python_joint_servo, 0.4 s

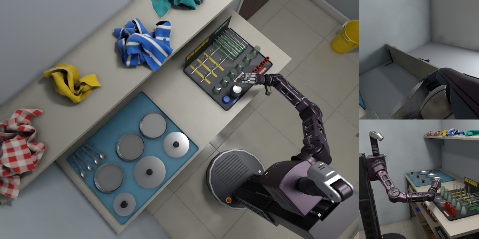R joints 22 51 -21 73 -16 57 59, 543 -261 160, 67 64 -38, 7 46 89, 65, tips 18 4 106, 18 88 105, 2 75 106, -10 90 102, -24 88 86. Torso joints 712. Base. Camera 424 323 1290, 16 -14 -98, -64 -77 0
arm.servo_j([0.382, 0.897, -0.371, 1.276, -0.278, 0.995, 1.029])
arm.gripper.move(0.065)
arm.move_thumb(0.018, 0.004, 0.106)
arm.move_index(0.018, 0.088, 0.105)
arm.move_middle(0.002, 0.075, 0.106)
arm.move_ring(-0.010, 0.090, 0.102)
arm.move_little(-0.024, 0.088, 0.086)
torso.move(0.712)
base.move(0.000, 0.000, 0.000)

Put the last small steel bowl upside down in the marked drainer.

arm.servo_j([0.482, 0.932, -0.470, 1.348, -0.462, 0.997, 0.953])
arm.gripper.move(0.050)
arm.move_thumb(0.016, 0.025, 0.104)
arm.move_index(0.018, 0.089, 0.104)
arm.move_middle(0.004, 0.058, 0.103)
arm.move_ring(-0.010, 0.089, 0.102)
